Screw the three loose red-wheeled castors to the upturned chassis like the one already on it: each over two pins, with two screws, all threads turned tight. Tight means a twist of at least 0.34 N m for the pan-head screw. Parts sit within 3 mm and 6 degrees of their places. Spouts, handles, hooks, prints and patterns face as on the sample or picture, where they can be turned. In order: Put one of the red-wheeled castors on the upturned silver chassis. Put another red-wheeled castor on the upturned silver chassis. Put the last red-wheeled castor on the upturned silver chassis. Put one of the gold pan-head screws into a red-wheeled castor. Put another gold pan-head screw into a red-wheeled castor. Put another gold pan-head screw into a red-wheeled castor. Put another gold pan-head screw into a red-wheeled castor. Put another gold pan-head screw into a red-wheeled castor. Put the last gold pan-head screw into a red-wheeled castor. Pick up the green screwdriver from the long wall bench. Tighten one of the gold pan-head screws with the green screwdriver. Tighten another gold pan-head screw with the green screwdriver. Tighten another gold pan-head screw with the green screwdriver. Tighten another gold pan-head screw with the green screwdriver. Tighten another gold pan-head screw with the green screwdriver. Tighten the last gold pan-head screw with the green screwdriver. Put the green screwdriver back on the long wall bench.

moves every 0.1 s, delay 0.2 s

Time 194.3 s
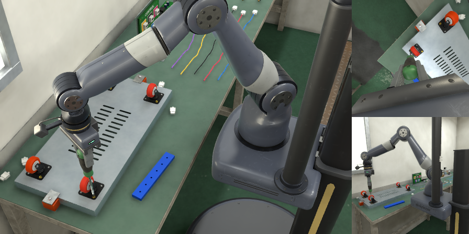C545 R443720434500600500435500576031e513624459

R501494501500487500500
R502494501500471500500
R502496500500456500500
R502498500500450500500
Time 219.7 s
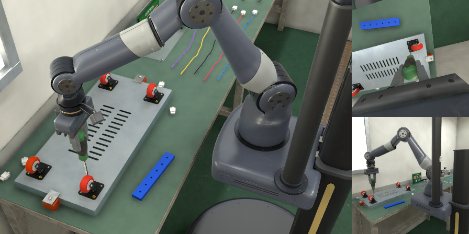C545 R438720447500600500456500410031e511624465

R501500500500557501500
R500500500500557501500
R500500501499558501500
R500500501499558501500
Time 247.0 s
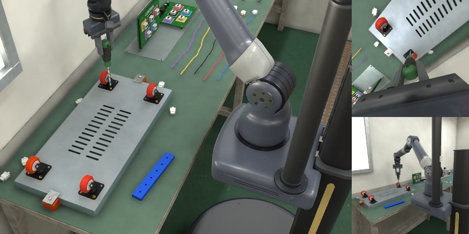C545 R443719549500600500420500440031e510630510

R500501500500557501500
R500501500500557501500
R500501500500557501500
R500501500500554501500
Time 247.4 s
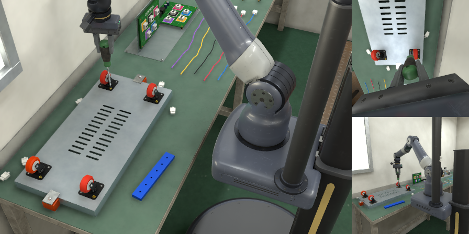C545 R443719549500600500403500523031e510630510

R500500500500533500500
R500500500500512500500
hold
hold
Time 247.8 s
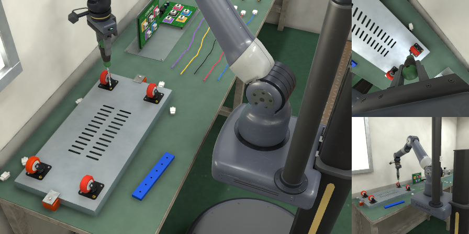C545 R443719549500600500442500581031e510631510

R501497500500495501500
R501494500500487501500
R501494500501470501500
R502497500501453500500
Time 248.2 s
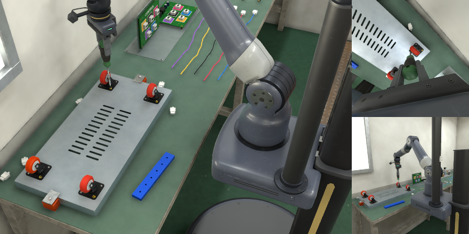C545 R443719549500600500441500581031e510631510

R502499499500446500500
R502499499500444500500
R502499500500444500500
R502498500500443499500
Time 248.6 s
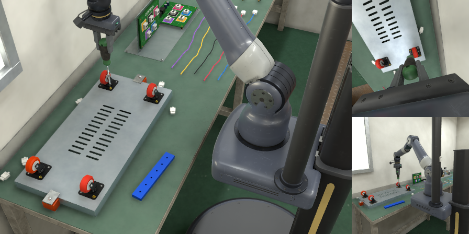C545 R443718549499600500402499522031e511630509

R501499500500443500500
R501499500500444500500
R502499501501444500500
R502499501501444500500
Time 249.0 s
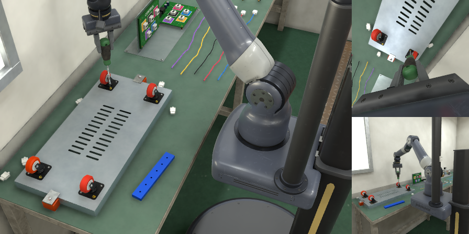C545 R443718549500600500414500449031e511630510

R501499500500443500500
R501499500500444500500
R501499500500444500500
R501499500500444500500
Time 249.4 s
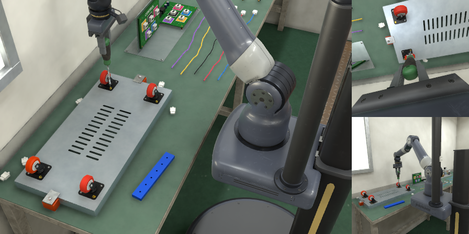C545 R443718550500600500493500400031e511630510

R501499500500444500500
R501499501501443500500
R501499501501443500500
R500499500500444500500
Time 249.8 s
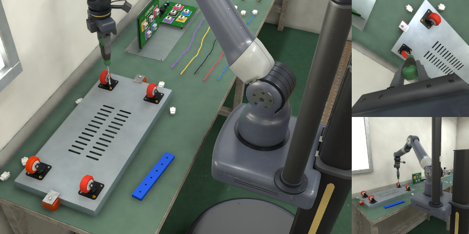C545 R443718550500600500570500429031e511630510

R500499499500444500500
R501499499500444500500
R501499499500443500500
R501500500500447500500
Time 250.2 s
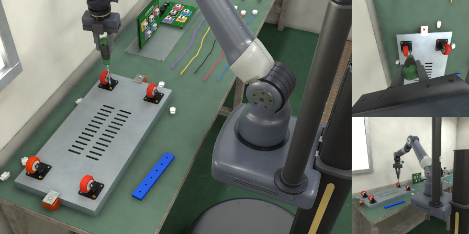C545 R443718550500600500600500506031e511630510

R501503500500467500500
R501505500500492501500
R501504500500522501500
R501501500500546500500
